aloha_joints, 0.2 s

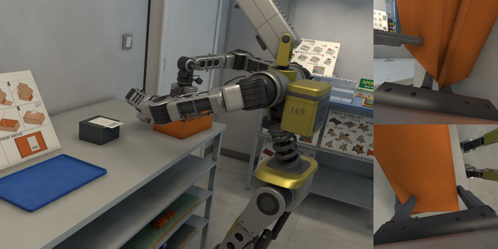R joints 95 13 -96 85 -84 86 -17, 450 -3 101, -1 0 -100, -100 2 1, 101. L joints 68 21 -72 55 -60 63 15, 565 7 48, -2 -82 -58, 1 58 -82, 13. Torso joints 428. Base. Camera -392 1252 540, 52 -80 -31, -82 -57 10
[1.179, 0.368, -1.261, 0.962, -1.045, 1.094, 0.258, 0.12, 1.664, 0.226, -1.668, 1.490, -1.467, 1.506, -0.300, 0.92, 0.428, 0.000, 0.000, 0.000]

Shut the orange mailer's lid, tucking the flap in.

[1.194, 0.379, -1.248, 0.933, -1.031, 1.130, 0.238, 0.12, 1.669, 0.225, -1.658, 1.487, -1.444, 1.525, -0.302, 0.92, 0.428, 0.000, 0.000, 0.000]
